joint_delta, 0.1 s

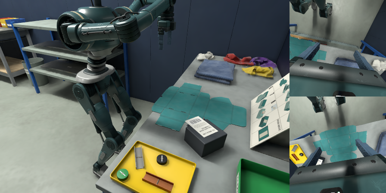R joints 96 5 -73 86 -85 108 -97, 415 43 1118, 0 0 -100, 0 100 0, 110. L joints 23 114 -7 131 118 -89 34, 279 359 1106, 0 0 -100, 0 100 0, 110. Torso joints 418. Base. Camera 730 -837 1341, -39 77 -50, 90 44 0

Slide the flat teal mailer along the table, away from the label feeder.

R500501500501500500500500 L497500503500500500501500 B503511497
